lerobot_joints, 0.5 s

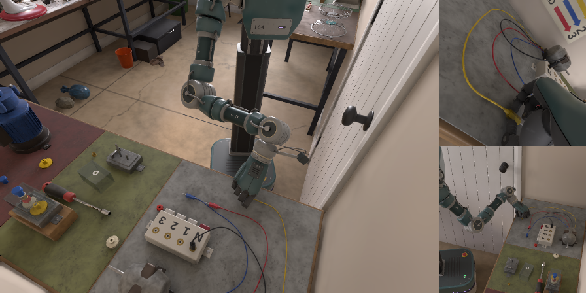R joints 34 13 -48 88 -10 -95 61, 584 -72 -1, -1 -21 -98, 91 -41 7, 4, tips 18 32 105, 19 59 108, 7 44 68, -9 40 60, -21 40 54. Torso joints 688. Base. Camera 970 -160 655, -67 1 -74, 0 100 2
{"j1.pos": 33.8, "j2.pos": 12.6, "j3.pos": -47.7, "j4.pos": 87.5, "j5.pos": -9.6, "j6.pos": -94.7, "j7.pos": 61.1, "grip.pos": 4, "thumb_x.pos": 17.6, "thumb_y.pos": 32.3, "thumb_z.pos": 105.2, "index_x.pos": 19.5, "index_y.pos": 58.5, "index_z.pos": 107.6, "middle_x.pos": 6.7, "middle_y.pos": 43.8, "middle_z.pos": 67.6, "ring_x.pos": -9.4, "ring_y.pos": 39.9, "ring_z.pos": 59.7, "little_x.pos": -21.3, "little_y.pos": 39.7, "little_z.pos": 53.6, "t1.pos": 687.9, "forward.pos": 0.0, "left.pos": 0.0, "turn_left.pos": 0.0}

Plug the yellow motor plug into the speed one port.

{"j1.pos": 39.2, "j2.pos": 6.8, "j3.pos": -56.6, "j4.pos": 76.7, "j5.pos": -18.9, "j6.pos": -102.9, "j7.pos": 57.0, "grip.pos": 14, "thumb_x.pos": 17.6, "thumb_y.pos": 26.4, "thumb_z.pos": 106.7, "index_x.pos": 17.9, "index_y.pos": 67.0, "index_z.pos": 107.5, "middle_x.pos": 6.7, "middle_y.pos": 43.7, "middle_z.pos": 73.4, "ring_x.pos": -10.4, "ring_y.pos": 40.4, "ring_z.pos": 64.4, "little_x.pos": -21.4, "little_y.pos": 39.7, "little_z.pos": 56.1, "t1.pos": 687.9, "forward.pos": 0.0, "left.pos": 0.0, "turn_left.pos": 0.0}
